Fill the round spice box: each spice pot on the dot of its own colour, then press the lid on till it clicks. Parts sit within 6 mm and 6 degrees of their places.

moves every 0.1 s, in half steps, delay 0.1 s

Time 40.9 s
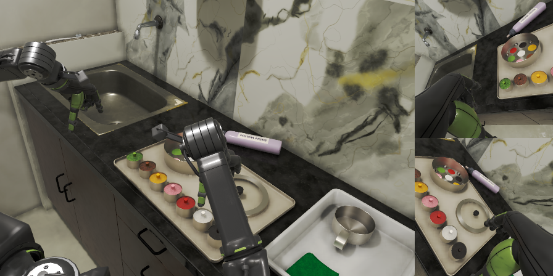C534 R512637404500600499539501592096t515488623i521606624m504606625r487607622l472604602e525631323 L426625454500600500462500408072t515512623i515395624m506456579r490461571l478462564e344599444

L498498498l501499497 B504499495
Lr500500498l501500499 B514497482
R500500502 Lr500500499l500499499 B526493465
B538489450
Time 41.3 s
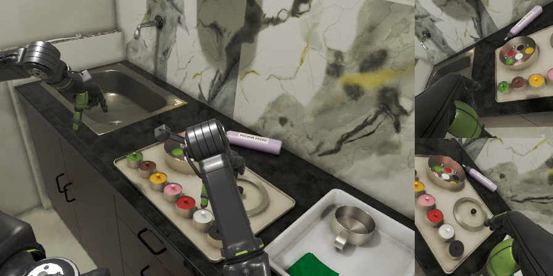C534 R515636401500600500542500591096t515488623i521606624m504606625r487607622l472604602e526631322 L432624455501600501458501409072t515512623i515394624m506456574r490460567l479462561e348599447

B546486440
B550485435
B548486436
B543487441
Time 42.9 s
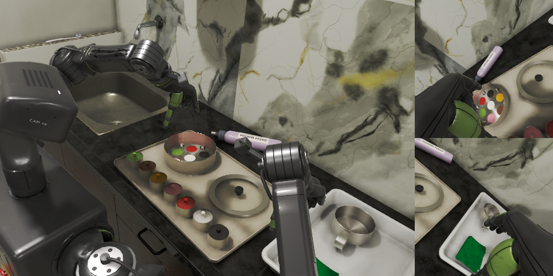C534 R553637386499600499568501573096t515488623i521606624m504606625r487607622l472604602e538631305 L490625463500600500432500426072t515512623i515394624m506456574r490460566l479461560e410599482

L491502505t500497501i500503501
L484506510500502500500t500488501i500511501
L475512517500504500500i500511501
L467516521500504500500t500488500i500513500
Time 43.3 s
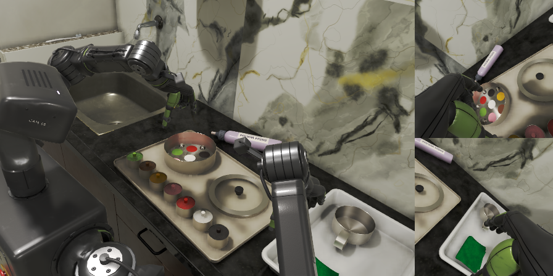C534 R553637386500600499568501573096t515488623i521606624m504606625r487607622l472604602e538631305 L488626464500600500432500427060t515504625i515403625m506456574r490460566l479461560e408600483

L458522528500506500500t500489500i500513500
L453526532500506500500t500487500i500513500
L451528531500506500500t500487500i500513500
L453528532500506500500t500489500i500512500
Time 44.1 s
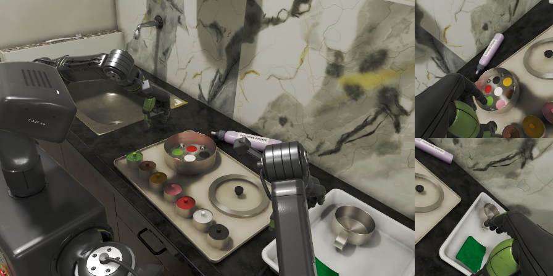C534 R553637386500600499568501573096t515488623i521606624m504606625r487607622l472604602e538631305 L470638478500600500425500434018t515477624i516433625m506457574r490460566l479461560e386613491

L456532528500506500500t501486496i502517495m500500498r500500498l500500498
L458536528500506500500t500496499i500504499m500500499r500500499l500500499
L458538528500506500500t501485496i501512496m500500498r500500498l500499498
L460540527500506500500t499504502i498491503m500500501r500500501l500500501
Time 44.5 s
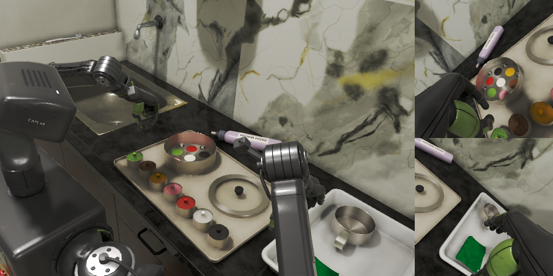C534 R553637386500600499568501573096t515488623i521606624m504606625r487607622l472604602e538631305 L461646484500600500422500437004t516468622i516442623m506456573r490460565l479461559e373619491

L462542527500506500500t500497500i500502500m500500499r499500500l501500500
L464546525500506500500t499508503i499491503m500500502r500500501l500500501
L467550521500508500500r500500501
L471548518500506500500
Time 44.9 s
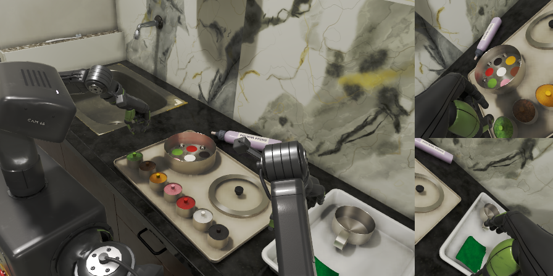C534 R553637386500600499568501573096t515488623i521606624m504606625r487607622l472604602e538631305 L453657490500600500419500441006t515469624i516438625m506457574r490460565l479461559e361626489

L476548515500506500500
L482546510
L489538507500502500500
L493532503
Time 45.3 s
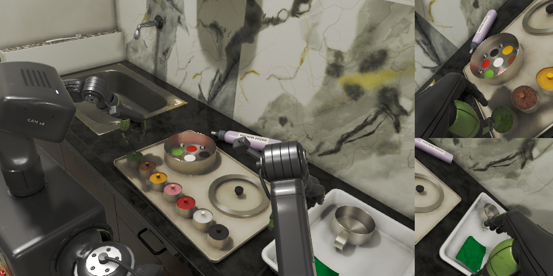C534 R553637386500600499568501573096t515488623i521606624m504606625r487607622l472604602e538631305 L449667493500600500417500445011t515472625i516435625m506456575r490460566l478461559e353631487

L496524501
L498518500
L498508500
hold
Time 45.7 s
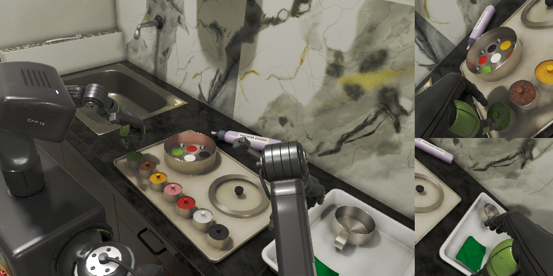C534 R553637386500600499568501573096t515488623i521606624m504606625r487607622l472604602e538631305 L448672493500600500417500445011t515472625i516435625m506456575r490460566l478461559e352633486

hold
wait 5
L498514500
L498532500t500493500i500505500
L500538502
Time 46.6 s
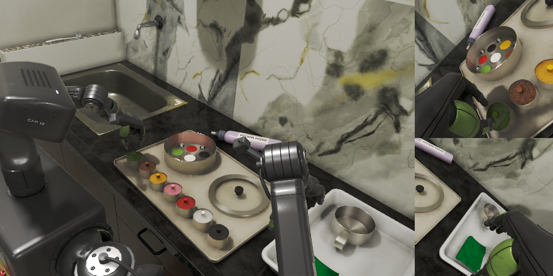C534 R553637386500600499568501573096t515488623i521606624m504606625r487607622l472604602e538631305 L448674493500600500417500445011t515472625i516435625m506456575r490460566l478461559e351634486

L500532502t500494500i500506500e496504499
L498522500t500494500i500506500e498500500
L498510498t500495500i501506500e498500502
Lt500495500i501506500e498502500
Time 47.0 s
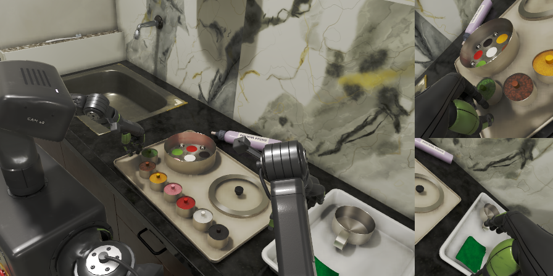C534 R553637386500600499568501573096t515488623i521606624m504606625r487607622l472604602e538631305 L448681494500600500417500445000t515464625i516441626m506456575r490460566l478461559e351635486

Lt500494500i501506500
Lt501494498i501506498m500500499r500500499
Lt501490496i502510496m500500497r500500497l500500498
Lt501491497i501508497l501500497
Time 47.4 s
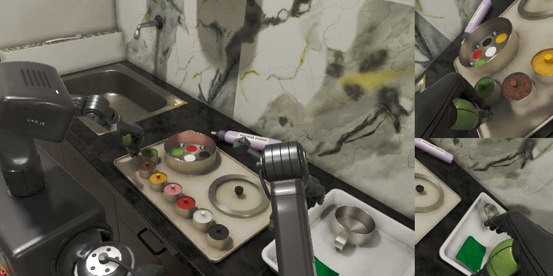C534 R553637386500600499568501573096t515488623i521606624m504606625r487607622l472604602e538631305 L448681493500600500417500445000t515459625i517448626m506456574r490460566l478461559e351635486

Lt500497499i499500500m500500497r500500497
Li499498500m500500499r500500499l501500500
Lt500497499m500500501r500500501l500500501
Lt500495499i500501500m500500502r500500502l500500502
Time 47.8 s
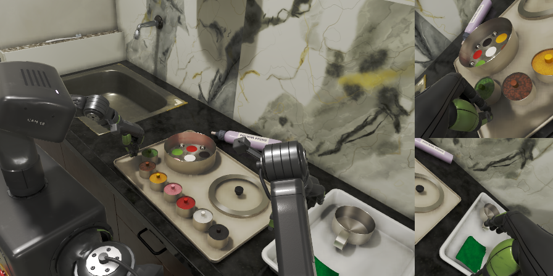C534 R553637386500600499568501573096t515488623i521606624m504606625r487607622l472604602e538631305 L448681494500600500417500445000t515461625i517449625m506456571r490460563l479461557e351635486

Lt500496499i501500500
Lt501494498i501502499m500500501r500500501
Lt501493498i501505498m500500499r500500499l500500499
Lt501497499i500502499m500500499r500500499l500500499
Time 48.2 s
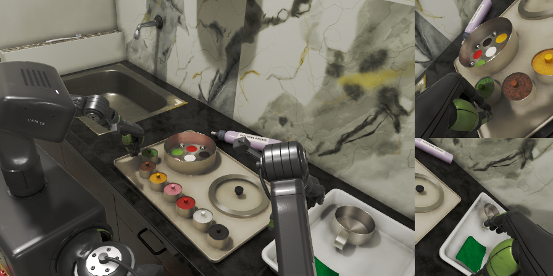C534 R553637386500600499568501573096t515488623i521606624m504606625r487607622l472604602e538631305 L448681494500600500417500445000t515459624i517448626m506456573r490460565l479461558e351635486

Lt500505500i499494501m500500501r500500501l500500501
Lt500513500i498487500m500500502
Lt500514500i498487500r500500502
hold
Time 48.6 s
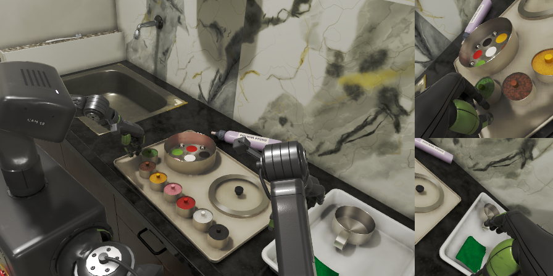C534 R553637386500600499568501573096t515488623i521606624m504606625r487607622l472604602e538631305 L448681494500600500417500445004t515466624i516440626m506456574r490460565l479461559e351635486

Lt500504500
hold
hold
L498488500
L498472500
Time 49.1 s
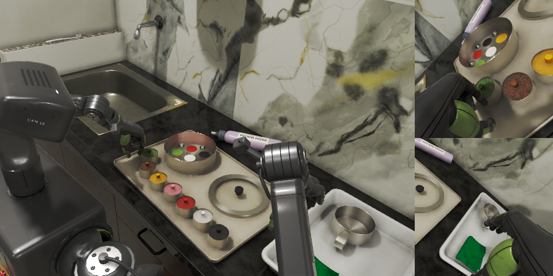C534 R553637386500600499568501573096t515488623i521606624m504606625r487607622l472604602e538631305 L448681494500600500417500445013t515473624i515434626m506456574r490460566l479461559e351635486

L498460500t500499500
L500458500
L500470500
L498488498
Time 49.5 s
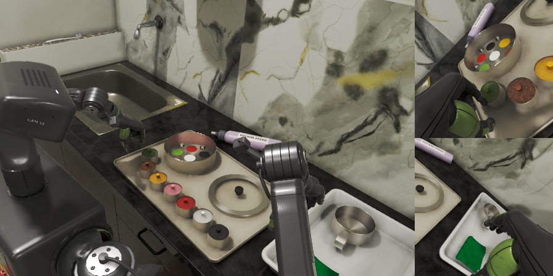C534 R553637386500600499568501573096t515488623i521606624m504606625r487607622l472604602e538631305 L448674494500600500417500445013t515472624i515434626m506456574r490460566l479461559e351633486

hold
hold
L511498506
L524498514500502500500
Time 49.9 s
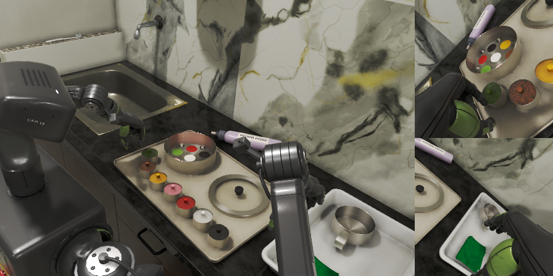C534 R553637386500600499568501573096t515488623i521606624m504606625r487607622l472604602e538631305 L448673494500600500417500445012t515472624i515434626m506456574r490460566l479461559e351633486

L540498520500504500500
L549500525500504498500
L543500522500504498500e540494514
L530500516500504500500
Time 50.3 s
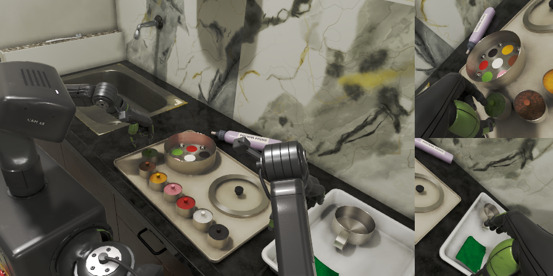C534 R553637386500600499568501573096t515488623i521606624m504606625r487607622l472604602e538631305 L456673498500600500415500447012t515472624i515434626m506456574r490460566l479461559e359633489

L515498508
hold
hold
hold
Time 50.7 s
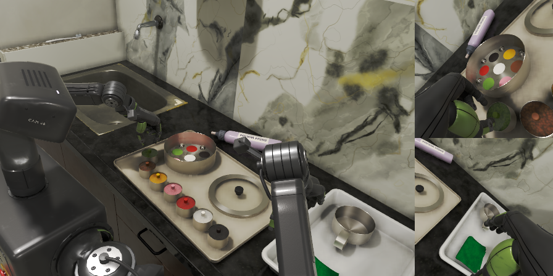C534 R553637386500600499568501573096t515488623i521606624m504606625r487607622l472604602e538631305 L461673500500600500414500448012t515472624i515434626m506456574r490460566l479461559e363632491

hold
L496514497
L496530497t500495500i500506500
L496534497
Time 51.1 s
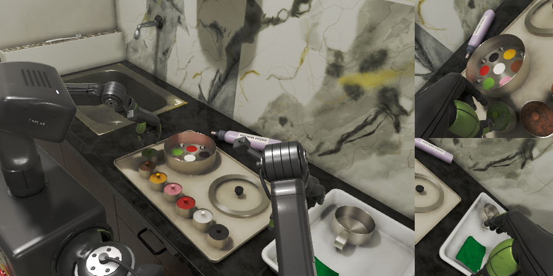C534 R553637386500600499568501573096t515488623i521606624m504606625r487607622l472604602e538631305 L460674500500600500414500448012t515472624i515434626m506456574r490460566l479461559e363633490

L498530498502500498500t500495500i501506500
L498520500t500495500i501506500
L498510500500500500500t500496500i501506500
Lt500495500
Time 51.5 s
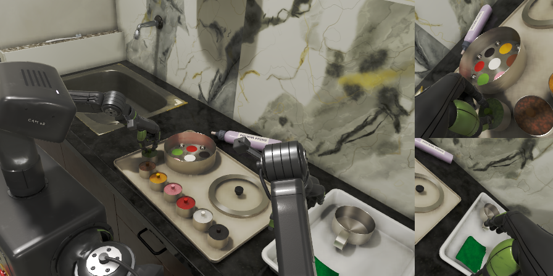C534 R553637386500600499568501573096t515488623i521606624m504606625r487607622l472604602e538631305 L460681500501600501414501448003t515466625i516441626m506456574r490460566l479461559e362635490

Lt500497499i500505498
Lt501493497i501509496m500500498r500500498l500500499
Lt501489496i502513495m500500497r500500497l501500497
Lt501488496m500500497
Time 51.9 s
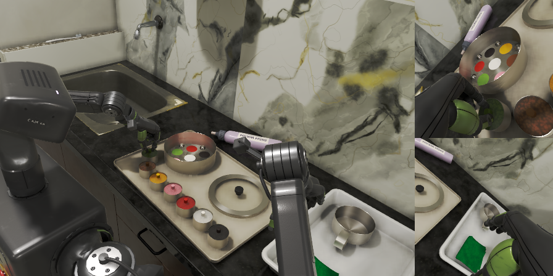C534 R553637386500600499568501573096t515488623i521606624m504606625r487607622l472604602e538631305 L461681500501600501414501448001t515465625i516443626m506456574r490460566l479461559e362635490

Lm500500497r500500497l501499497
L496500497t501489497i502511496m500500497r500500497
L496486497t501491497i502510497m500500497r500500497l500500498
L496466499i502509497m500500497r500500497l500500498
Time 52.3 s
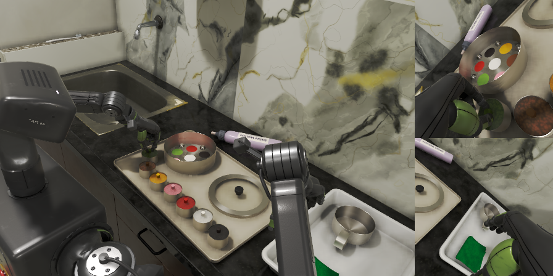C534 R553637386500600499568501573096t515488623i521606624m504606625r487607622l472604602e538631305 L460681500501600501414501448000t515465624i516443626m506456570r490460562l479460555e362635490

L500434502500502500500t501492497i501509497m500500497l500500498
L506414503500504500500t501492498m500500497r500499497l500499498
L534426519500504500500i501508497m500500497l500499498e539468510
L563454537500504500500t501493498
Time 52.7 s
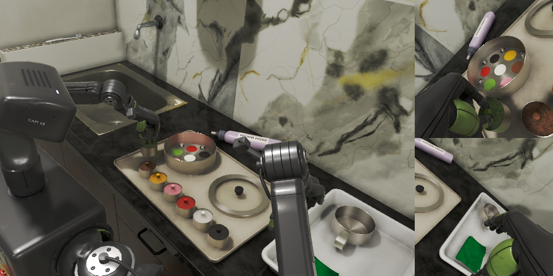C534 R553637386500600499568501573096t515488623i521606624m504606625r487607622l472604602e538631305 L461669500500600500414501449001t515465624i516443626m506456566r491460559l479460553e364632491

L582480550500504500500m500499498r499499499l500499499
L583496552500504500500
L569500542
L546500529502502498500i501507498m500500501r500499500
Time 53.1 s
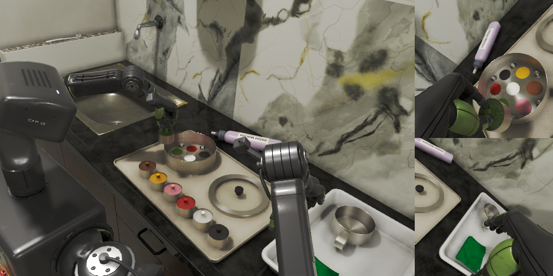C534 R553637386500600499568501573096t515488623i521606624m504606625r487607622l472604602e538631305 L477663510500600499412500452001t515466624i516444625m507455563r490459557l478458551e380629494

L520498513l500500501
Lt501492498
hold
hold
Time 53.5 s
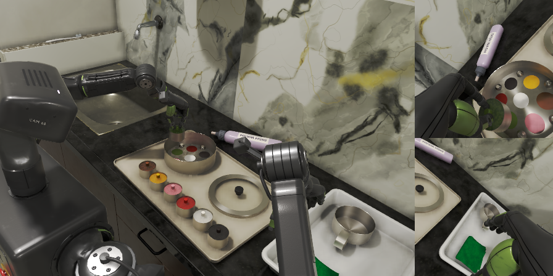C534 R553637386500600499568501573096t515488623i521606624m504606625r487607622l472604602e538631305 L484663514500600500412500453001t515465624i516443626m507455564r490458557l478458552e387629494

hold
hold
L498510502
L499524504500500498500
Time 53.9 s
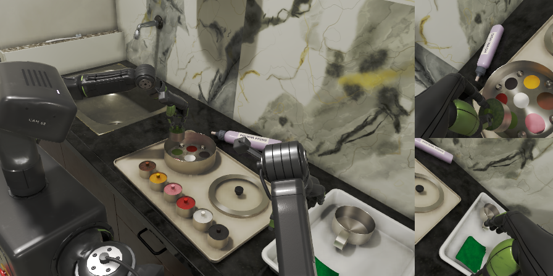C534 R553637386500600499568501573096t515488623i521606624m504606625r487607622l472604602e538631305 L484663514500600500412500453001t515465624i516443626m507455564r490458557l478458552e387629494

L500538502
L498546500498500498500e494516501
L498548500
L498544500
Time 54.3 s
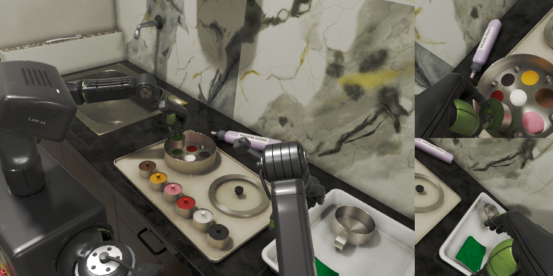C534 R553637386500600499568501573096t515488623i521606624m504606625r487607622l472604602e538631305 L484673515502600500412501453001t515465624i516443626m507455564r490458557l478458552e386632494

L498532498
L498520500t501495498i501506498
L498508500t500498499i500502499
L496504499t500501500i500499500
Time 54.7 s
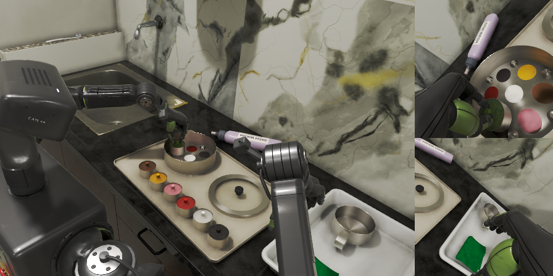C534 R553637386500600499568501573096t515488623i521606624m504606625r487607622l472604602e538631305 L484680515502600500412501453002t515465624i516443626m507455564r490458557l478458552e386635494

Lt500503500i500496500
L498500500t500505500i499495500
Lt500505500i499493500m500500502r500501504l500501502
Lt500504500i499493500m500501506l501502505
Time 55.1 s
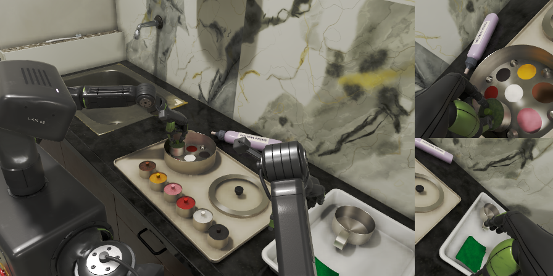C534 R553637386500600499568501573096t515488623i521606624m504606625r487607622l472604602e538631305 L484680515502600500412501453007t515469624i516440625m507455564r490458557l478458552e386636494

L498496500t500504500i499494500m500501505l500501504
L498484500i499496500m500499504r500500502l500500503
L497470495i499497500m500500502r500500502l500500502
L483458477t500500501i500501500m500500502
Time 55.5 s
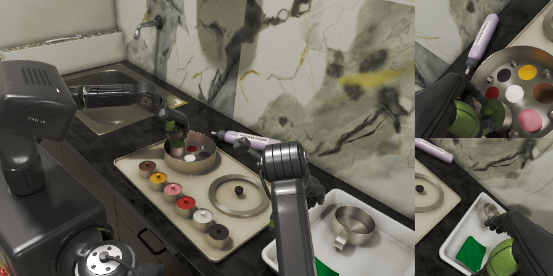C534 R553637386500600499568501573096t515488623i521606624m504606625r487607622l472604602e538631305 L484678515501600500412501453014t515473624i515433625m507455570r490459562l478460557e386635494

L468456457500502500500r500500502
L456470439500504500500t500499500m499500502r500500502l501500501
L448490426500504502500r500500502e450492495
L444500423500504502500m500500502e451494493
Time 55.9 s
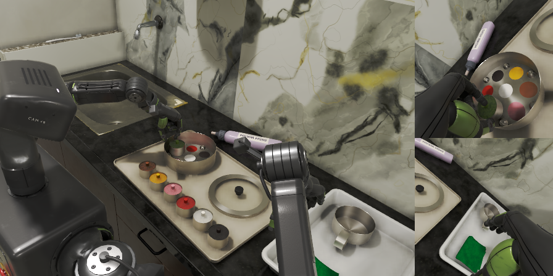C534 R553637386500600499568501573096t515488623i521606624m504606625r487607622l472604602e538631305 L477671504502600500411501454013t515473625i515434625m506456572r490459564l478460558e379633494

L446504424500504502500r500501501l500501501e455494491
L448506426500504502500m500501501r500501501
L450504428500504502500
L460502444
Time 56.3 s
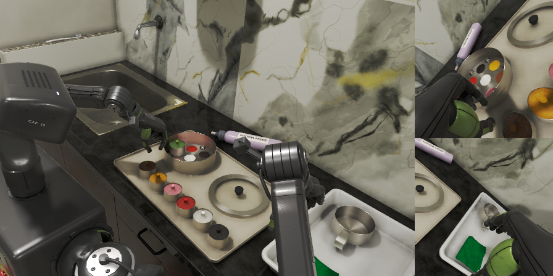C534 R553637386500600499568501573096t515488623i521606624m504606625r487607622l472604602e538631306 L465672488501600501410501457012t515472624i515434625m506456574r490460566l478461560e369632492

L473500462498502502500
L487500480
hold
hold
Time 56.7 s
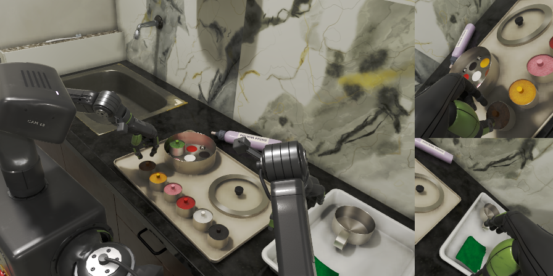C534 R553637386500600499568501573096t515488623i521606624m504606625r487607622l472604602e538631306 L461673481500600500409500458012t515472624i515434625m506457574r490460566l478461560e365632491

hold
L500516502500502500500
L502532502t500496500i500505500
L500536502
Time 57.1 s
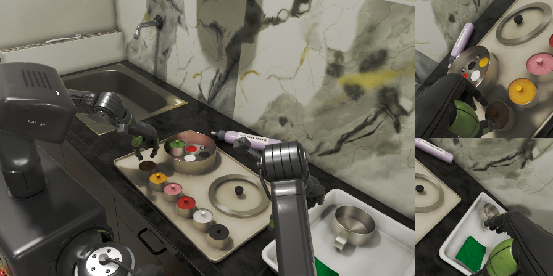C534 R553637386500600499568501573096t515488623i521606624m504606625r487607622l472604602e538631306 L461675481500600500409500459012t515472624i515435625m506457574r490460566l478461560e365633491

L500530500t500496500i500505500
L498520498t500496500i501505500
L498510498t500496500i501505500
Lt500496500i501505500
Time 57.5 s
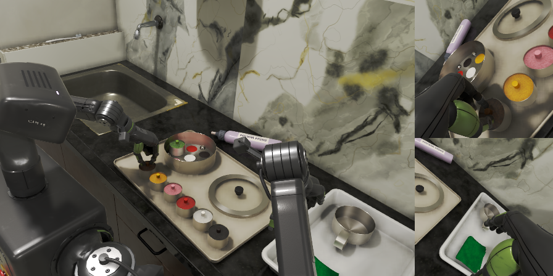C534 R553637386500600499568501573096t515488623i521606624m504606625r487607622l472604602e538631306 L461681481500600500409500459003t515467624i516441626m506457574r490460566l478461560e365635491

L496504499t500501500i501506500
Lt500499499i500503499
Lt501494498i501506497m500500499l501500499
Lt501489497i501509496m500500497r500500497l501500497
